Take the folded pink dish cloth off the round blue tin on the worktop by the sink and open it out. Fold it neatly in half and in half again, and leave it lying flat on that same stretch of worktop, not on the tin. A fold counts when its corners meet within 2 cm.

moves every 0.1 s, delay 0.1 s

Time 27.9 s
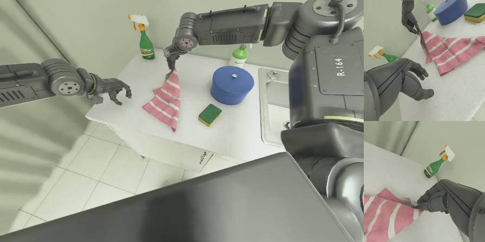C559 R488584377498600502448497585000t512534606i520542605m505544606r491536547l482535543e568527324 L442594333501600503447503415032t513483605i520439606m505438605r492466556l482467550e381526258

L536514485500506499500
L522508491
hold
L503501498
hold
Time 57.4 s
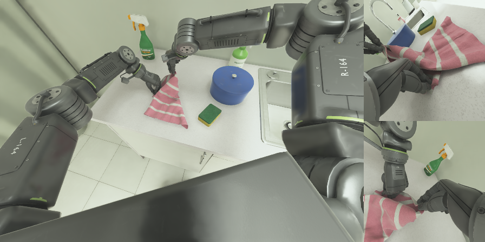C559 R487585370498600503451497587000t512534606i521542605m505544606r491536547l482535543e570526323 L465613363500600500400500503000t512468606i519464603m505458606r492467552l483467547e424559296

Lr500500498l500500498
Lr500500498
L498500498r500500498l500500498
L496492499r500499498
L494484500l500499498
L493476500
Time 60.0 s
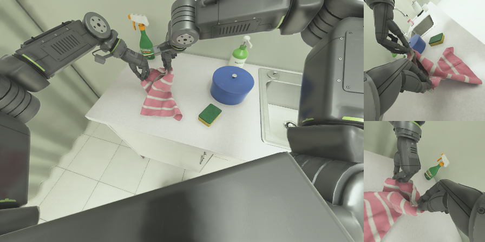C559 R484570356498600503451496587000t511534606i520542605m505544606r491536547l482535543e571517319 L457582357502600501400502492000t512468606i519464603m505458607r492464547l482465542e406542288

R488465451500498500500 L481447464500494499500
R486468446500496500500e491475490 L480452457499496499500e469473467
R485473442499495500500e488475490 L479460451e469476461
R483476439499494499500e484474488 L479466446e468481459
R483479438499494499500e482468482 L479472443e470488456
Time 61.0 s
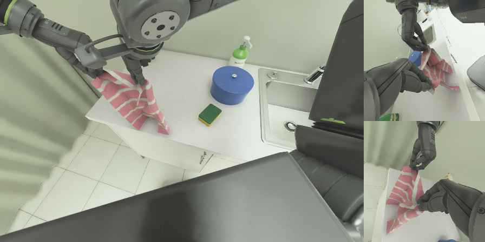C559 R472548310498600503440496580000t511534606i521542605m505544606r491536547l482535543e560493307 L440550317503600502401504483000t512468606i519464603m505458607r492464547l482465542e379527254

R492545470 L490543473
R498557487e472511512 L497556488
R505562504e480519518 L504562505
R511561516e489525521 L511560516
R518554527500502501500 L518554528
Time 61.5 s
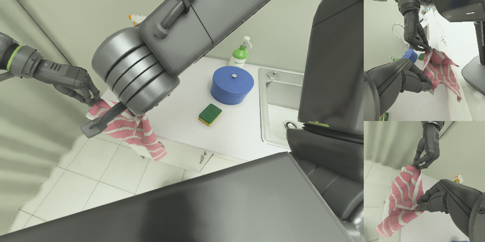C559 R469566298498600503437497578000t511534606i521542605m505544606r491536547l482535543e548494310 L436566307504600501401504483000t512468606i519464603m505458607r492464547l482465542e374535244

R523546536500504501500e517536525 L523546537
R527538544501505500500e529537523 L527539545
R529534549501505500500e536535518 L529533549
R529530551501504500500e537529511 L529529551
R528527551500504500500 L527526551501499500500
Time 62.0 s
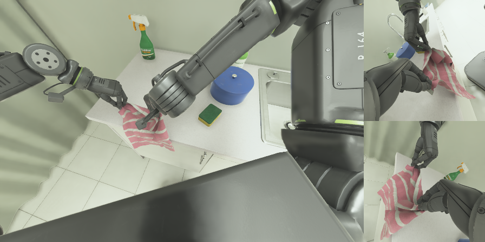C559 R477586313498600503441497580000t511534606i521542605m505544606r491536547l482535543e555508319 L444586322504600500401504484000t512468606i519464603m505458607r492464547l482465542e379541259

R525523550 L524524550501496500500
R522521548 L522521549502494500500
R519519548 L519519548502492500500
R517517548e522526503 L518516548501491500500
R515515550e520527503 L515515548501490500500
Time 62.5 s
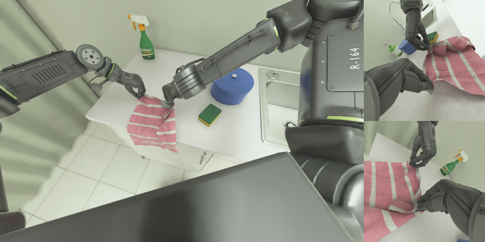C559 R487597335498600502443497582000t511534606i521542605m505544606r491536547l482535543e569518321 L454597344504600500402504479000t512468606i519464603m505458607r492464547l482465542e392547277

R513514551 L512513547501490501500
R509512550501500500500 L508512545503489501500
R504509548501499500500e499518505 L504509542505487501500e530506519
R500507546501498500500 L499508538507485500500e522504513
R496505545501497500500 L495505536509484500500
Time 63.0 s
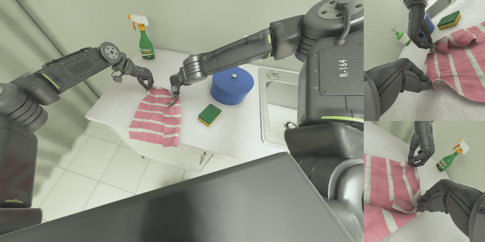C559 R492603357498600502443497582000t511534606i521542605m505544606r491536547l482535543e573527322 L458603363503600502407503465000t512468606i519464603m505458607r492464547l482465542e406551288

R493504545501497500500 L492504534509483500500
R490502545501497500500 L491503533509483501500
R489502545501497501500 L490503533509482501500
R489501544501496501500 L490503532509483501500
R490501539 L491502529509484500500
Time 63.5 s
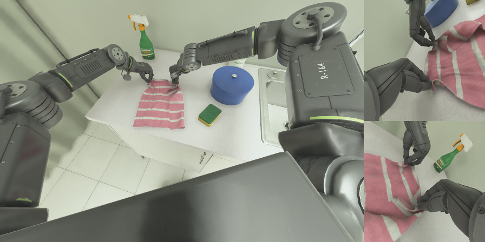C559 R489605377499600502439498579000t511534606i521542605m505544606r491536547l482535543e566532325 L456606379500599514418508444000t512468606i519464603m505458606r492464547l482465542e413552292

R491500532501497501500e476514506 L492502524507487500500
R493500520 L495500515505491500500
hold
hold
hold
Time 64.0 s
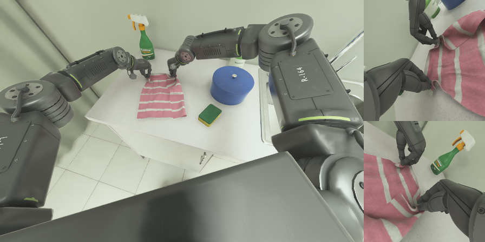C559 R486606390498600502436497577000t511534606i520542605m505544606r491536547l482535543e558537327 L452608388497598522428513432000t512468606i520464603m505458606r492464547l482465542e417554293

hold
hold
R500501498t502513495i498496498m499495496r500500501l500500501
R500503498t502500499i500506501m500505499r500499503l501498502
R500505498t501487499i500516501m500515499r501497505l501499504 L500499498
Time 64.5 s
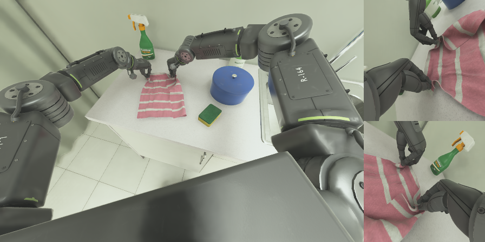C559 R486606390497600503436496577000t511534605i520542605m505544606r491536548l482535543e558537327 L452607389497597522428513432000t512468606i520464603m505458606r492464547l482465542e417553294

R500505499t502483499i501517501m500517500r500499504l501499506
Rt501483499i500517498m500514500
R500499498t500491500m500506500r500500502
R500485498t500497500i499505499
R500470496500501499500r500500502 L498499498
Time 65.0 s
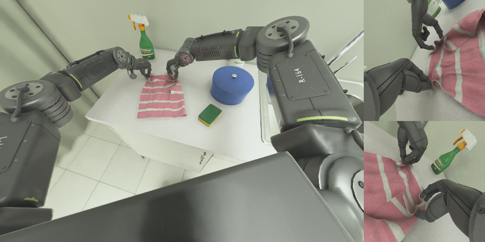C559 R486608390497600503436496577032t513517604i520561605m505562605r492534553l482533549e557538327 L452607389497597522428513432000t512468606i520464603m505458606r492464547l482465542e417554294

R498460485500504499500r500500502e505473495 L488499496499500500500
R496461469499508499500e507465492 L476499494
R495472452499513499500e507462490 L466498492498500501500
R493485440499516499500 L462498491497500501500
R493495434499518499500 L461498491497500501500
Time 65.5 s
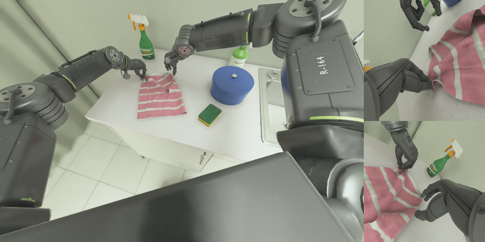C559 R485594380499600502445497583032t513517605i520562605m505562605r492534555l482533550e561526325 L444607387497598521428512431000t512468606i520464603m505458606r492464547l482465542e414554292

R492499432498519499500 L462499490496500500500e491500495
R492500432498519500500 L462500488
R489501432498519499500e479486498 L464499486497500500500
R484503435499520499500e466490500 L463499484497500500500
R477506438499521499500e452494501 L465499483496500500500
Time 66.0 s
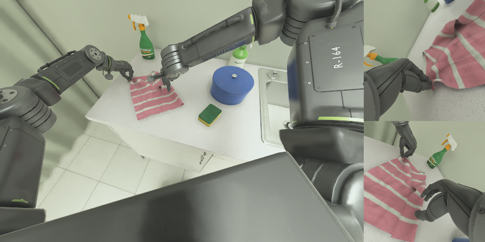C559 R481594351500600501470499595032t513517605i520562605m505562605r492534555l482533550e559518322 L428607383496599516428509431000t512468606i520464603m505458606r492464547l482465542e407554289

R469509443499522500500e438494498 L467499484
R465511448499522500500e430492492 L471499486497500499500
R467510456499519500500e429486483 L481499489
R473508465500516499500e439486479 L491499493499500500500
R484505478500510500500e461490484
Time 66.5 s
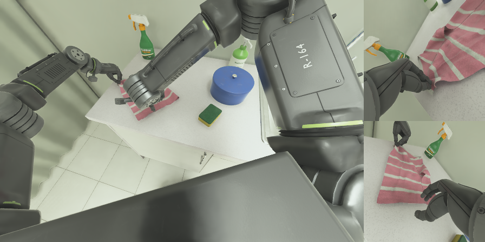C559 R469598329500600500500500600032t513517605i520562605m505562605r492534555l482533550e535514320 L416607378498599512428507431000t512468606i520464603m505458606r492464547l482465542e402554285

R493502489500505500500
hold
L503499500
hold
hold
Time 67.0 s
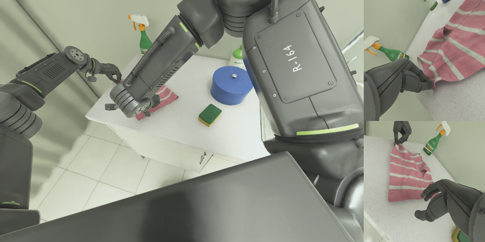C559 R466599325500600500507500600032t513517605i520562605m505562605r492534555l482533550e524511316 L416607377497599512428506431000t512468606i520464603m505458606r492464547l482465542e401554284

hold
hold
R502499500
R503499500 L503498499
hold
hold
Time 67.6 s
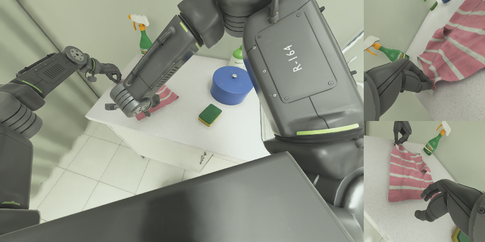C559 R466599326501600500507500600032t513517605i520562605m505562605r492534555l482533550e524511316 L416607377497599512428506431000t512468606i520464603m505458606r492464547l482465542e401554285

hold
hold
R488504505
R475509511e487527508
R462517517e483546513
R460524519500500501500e484559515
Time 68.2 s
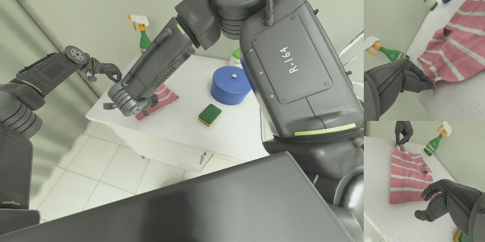C559 R462600327501600500506500600032t513517605i520562605m505562605r492534555l482533550e522513316 L416607378497599512428506431000t512468606i520464603m505458606r492464547l482465542e401554285

R471529514e489559513
R485530507e494548509
R497521501e500531506
R501511499
hold
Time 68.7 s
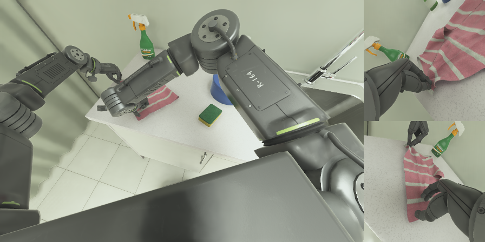C559 R451611332500600500507500600032t513517605i520562605m505562605r492534555l482533550e518534321 L416607377497599512428506431000t512468606i520464603m505458606r492464547l482465542e401553284

hold
hold
hold
R501501500
R501502500 L502499499
R501503500
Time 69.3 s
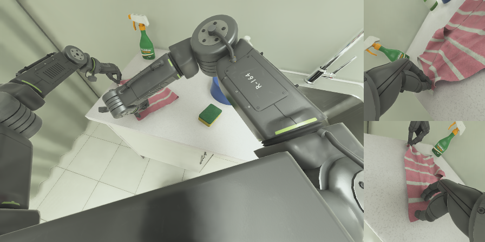C559 R451611332500600500506500600032t513517605i520562605m505562605r492534555l482533550e518535321 L416607377497599512428506431000t512468606i520464603m505458606r492464547l482465542e401553284

R501503499
R501504499
R501504499
R501504499
R501504499
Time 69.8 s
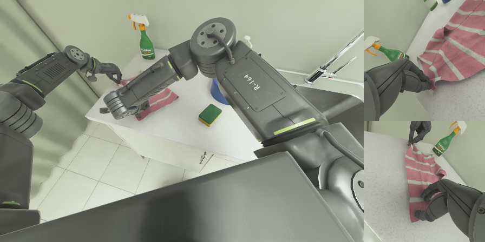C559 R451613333500600500506500600032t513517604i520562605m505561605r492534555l482533550e518537321 L416607378497599512428506431000t512468606i520464603m505458606r492464547l482465542e402553285

R501499499
hold
hold
hold
hold
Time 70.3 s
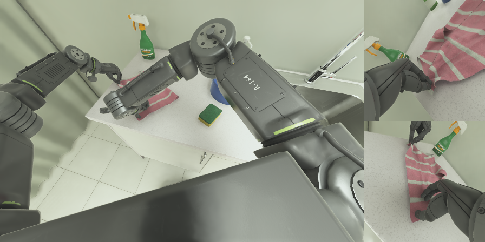C559 R451613333500600500506500600032t512517604i520562605m505561605r492534555l482533550e518537321 L416607378497599512428506431000t512468606i520464603m505458606r492464547l482465542e402554285

hold
R501500499
R501501500t500503500i500498500m500497500
Rt500505500i500496500m500495500
Ri500496500
Rt500505500i500496500m500495500
Rt500504500i500496500m500495500
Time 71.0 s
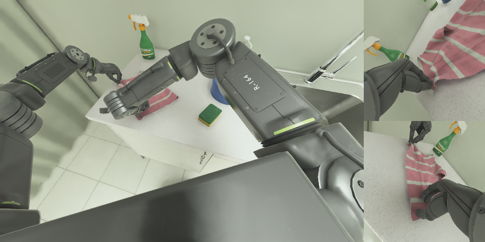C559 R451613333500600500506500600025t512521604i520558605m505557605r492534555l482533550e518537322 L416607378497599512428506431000t512468606i520464603m505458606r492464547l482465542e401553285

Rt500504500i500496500m500495500
Rt500504500i500496500m500495500
Rt500504500i500496500m500495500
Rt500505500i500496500m500495500
Rt500505500i500496500m500495500
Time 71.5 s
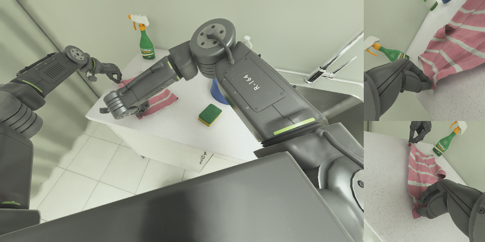C559 R451613333500600500506500600014t512525605i520553605m505550605r492534555l482533550e518537322 L416607378497599512428506431000t512468606i520464603m505458606r492464547l482465542e402554285

Rt500505500i500495500m500495500
Rt500505500i500495500m500494500
Rt500505500i500495500m500494500
Rt500505500i500495500m500494500
Rt500506500i500495500m500494500
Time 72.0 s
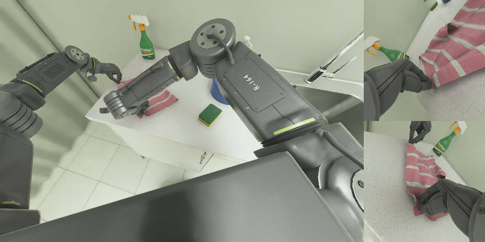C559 R451613333500600500506500600000t512532605i520546605m505543606r492534555l482533550e518537321 L416607378497599512428506431000t512468606i520464603m505458607r492464547l482465542e402554285

Rt500507499i500494499
Rt500509499i500493498m500498499
Rt501510497i499495498m499495497
Rt501514495i498494498m499493496r500500498l500500499
Rt502519494i497492497m499491496l500500498
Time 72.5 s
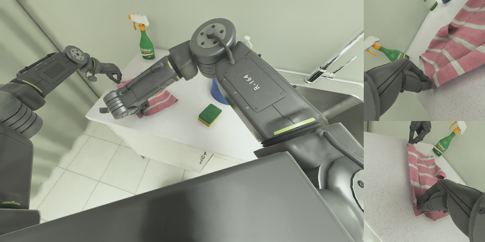C559 R451613333500600500506500600000t512533606i521542606m506540606r492534555l482533550e518537322 L416607378497599512428506431000t512468606i520464603m505458607r492464547l482465542e402554285

Rt502518494r500500497
Rl501500498
Rr500500498l501500498
Rr500500498
Rr500500498l500500498
Rr500500498l500500498
R501500499r500500498
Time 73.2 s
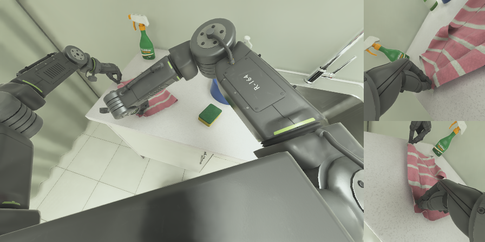C559 R451613333500600500506500600000t514537605i521540605m506538606r492533550l482533546e518537321 L416607378497599512428506431000t512468606i520464603m505458607r492464547l482465542e402554285

R501495499r500501498l500500498
R501487499
R502481499l500501499e502486499
R502479499r500501499e502483498
R502484499e501486498
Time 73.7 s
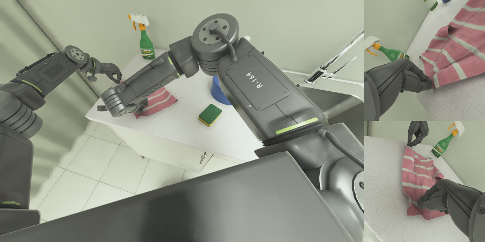C559 R451609333500600500506500600000t514537605i521540605m506537606r492534548l482534543e518535321 L416607378497599512428506431000t512468606i520464603m505458607r492464547l482465542e402554285

R501491499l500501499
Rt499500499i499502500m499504499r499501500l500500501
Rr500500503l500499503
Rm500504500r500499505l501499505
Rm500501500r500499506l501499504
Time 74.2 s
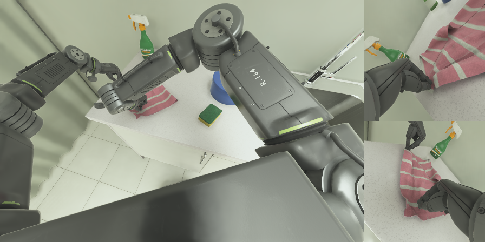C559 R451606333500600500506500600000t513536605i520541605m505540604r492535549l482534545e518531321 L416607378497599512428506431000t512468606i520464603m505458607r492464547l482465542e402553285

Rt500503499i500499500l500499503
hold
Ri500501500l500500501
hold
hold
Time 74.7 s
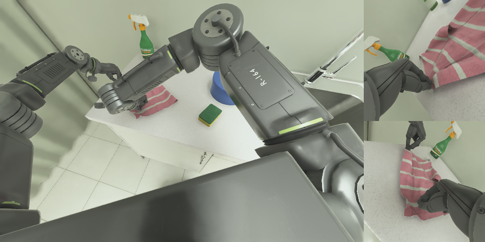C559 R451606333500600500506500600000t513537604i520542605m505541605r492534554l482533549e518531321 L416607378497599512428506431000t512468606i520464603m505458607r492464547l482465542e402553285

Rt500503498i500498499m499500500r500500499l500500499
hold
Rt500503498r500500498
Rl501500499
R501500500500501500500t500500499i500501500m500502500
R500500500500503500500t500492501i501507501m500510501r500500501l500500501e495501498
R499501501500505500500t500483501i501514501m500515501r500500502e492499496
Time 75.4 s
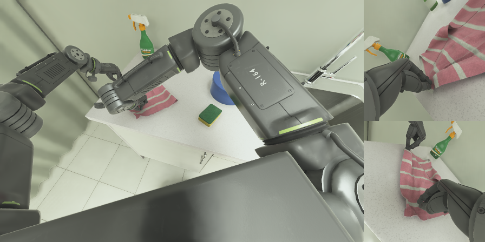C559 R451606333500600500507500600000t513537603i521542605m504541604r492534552l482533548e518531321 L416607378497599512428506431000t512468606i520464603m505458607r492464547l482465542e402553285

R498501501500507500500t500482501i500516501m500515501r500499502e490499495
R498502501500507500500i500512499m501512500r500500502l500500502
R498501501500507500500i499507499e490499495
R499504501500505500500m501503500
R500507501i499501500
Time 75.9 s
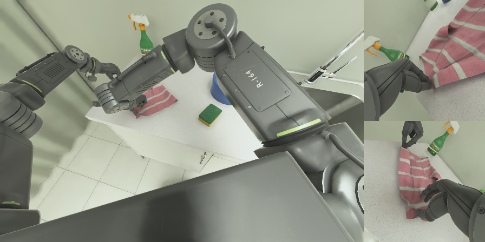C559 R450607333500600500515500599028t513519604i521559605m505559605r492534555l482533550e515531319 L416607378497599512428506431000t512468606i520464603m505458607r492464547l482465542e402553285

R501511500t500501500
R501512499t500501500
R501509499
hold
hold
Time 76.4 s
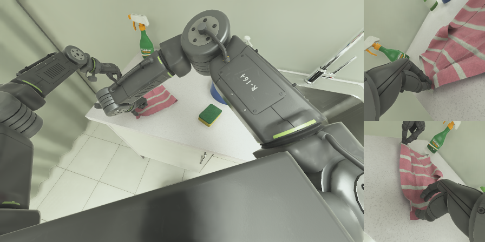C559 R450611334500600500518500598029t513519604i520560605m505560605r492534555l482533550e513533318 L416607378497599512428506431000t512468606i520464603m505458607r492464547l482465542e402553285

hold
R502500499
R502502499
R502503499501501500500
R501504499
R501504499
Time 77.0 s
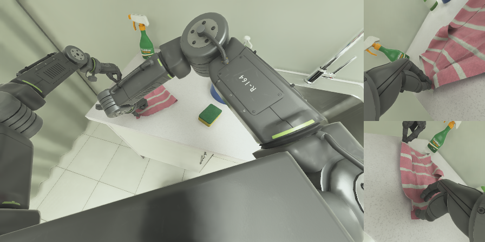C559 R450612334500600500518500598028t513519604i520560605m505560605r492534555l482533550e513534318 L416607378497599512428506431000t512468606i520464603m505458607r492464547l482465542e402553285

R501504499
R502503500
R502504499
R501499499m500499500
R501499499
Rt499499501
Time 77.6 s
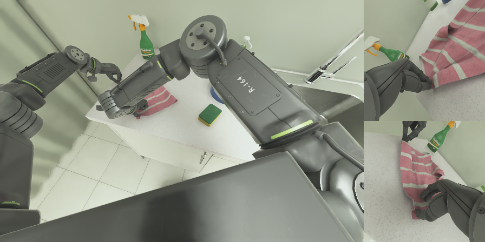C559 R450613334500600501519499598028t513520604i520560605m505560605r492534555l482533550e512535319 L416607378497599512428506431000t512468606i520464603m505458607r492464547l482465542e402554285

hold
hold
hold
R502501499 L504499495
Rt500503500i500498500m500497500 L506500493
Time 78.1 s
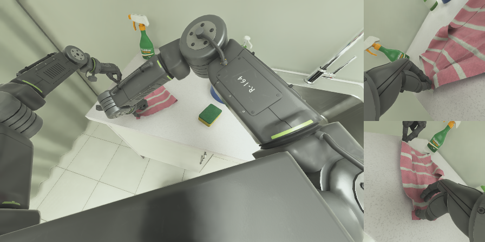C559 R450613334500600501519499598028t512519605i520560605m505559605r492534555l482533550e512535318 L416607378497599512428506431000t512468606i520464603m505458607r492464547l482465542e402553285

Rt500506500i500495500m500495500 L508500490
Rm500495500 L508500489
R501501500t500506500i500495500m500495500 L508499490
Rt500506500i500495500m500495500 L508500490
Rt500506500i500495500m500495500 L508500490
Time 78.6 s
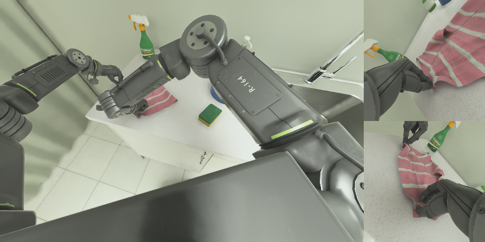C559 R450613334500600500519499598017t512525605i520554605m505553605r492534555l482533550e512535319 L419607374497599512428506431000t512468606i520464603m505458607r492464547l482465542e398553282

Rt500506500i500495500m500495500 L508501490
Rt500506500i500495500m500495500 L506500492
Rt500506500i499495500m500495500
Rt501507500i499495500m500495500
Rt501507500i500495500m500494500
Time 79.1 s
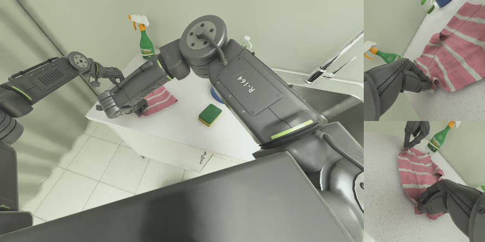C559 R450613334500600500519499598002t512532605i520547605m505546606r492534555l482533550e512535319 L421608371497599512428506431000t512468606i520464603m505458607r492464547l482465542e395552279

Rt501508499i500494500m500494500
Rt500504499i500494499m500493499
Ri499493498m500498498
Rt501513496i498496498m499495497 L501500500
Rt501518495i498495498m499493496r500500498l501500498
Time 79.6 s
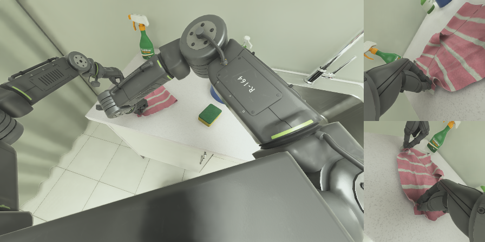C559 R450613334500600501519499598000t512532606i521542606m506543607r492534555l482533550e512534318 L421608371497599512428506431000t512468606i520464603m505458607r492464547l482465542e395552279

Rt502522493i497494497m499490495
Ri498492497r500500497 L501499500
Rl501500498
Rm498491496r500500498
Rr500500498l500500498
R501498499500498501500r500500498l500500498
R502491499499495501500r500500498e510499505
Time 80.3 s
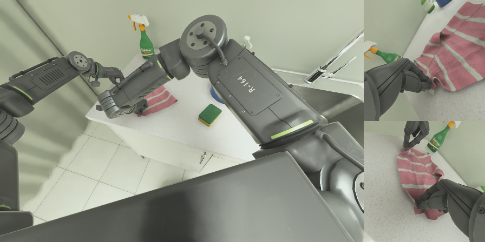C559 R450613334500600501519499598000t513534606i521543606m507543606r492534552l483533547e512535319 L421608372497599512428506431000t512468606i520464603m505458607r492464547l482465542e395552280

R502484499499492501500r500500498l500500498e513496506
R502479500500490500500r500500498e516496507
R501481499500491500500r500501498l500501498
R501488499
hold
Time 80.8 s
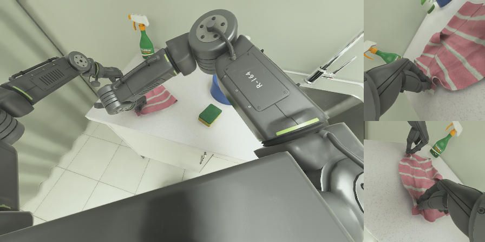C559 R450607334500600500508500600000t513535606i521542605m506544607r492534549l482533544e517533320 L421608372497599512428506431000t512468606i520464603m505458607r492464547l482465542e395552279

Rr499501499l500501499
hold
hold
R507486497501496500500r500501499e509487501 L503486492499499500500
R514472495501492500500e515467498 L504472485498498499500
R522457493501488501500e523444492 L505455477498497498500
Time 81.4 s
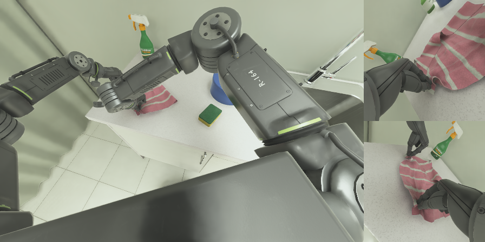C559 R450606333500600500506500600000t513535606i521542605m506544607r491535547l482535543e518532321 L421607371497599512428506430000t512468606i520464603m505458607r492464547l482465542e395552279

R527448491501486500500e529433485 L506446471497497498500
R529443490501485500500e538438484 L507440469496497498500
R530441489501484500500e545450486 L506439468496497498500
R529442488501483500500e550463489 L506439467496497497500
R527444486501483500500e551470488 L505441465496497497500
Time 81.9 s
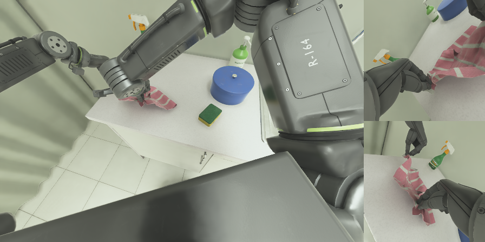C559 R460585331499600502485498599000t513535606i521542605m506544607r491536547l482535543e532507316 L423586360499600507432505427000t512468606i520464603m505458607r492464547l482465542e386539270

R522447479501483500500e545475487 L503444460496497497500
R517450472501483500500e538479485 L500449454
R511455465500484499500i498495498e529481485 L497454448498499499500
R506460460500485499500 L494460444
R502464456500485499500 L492463442
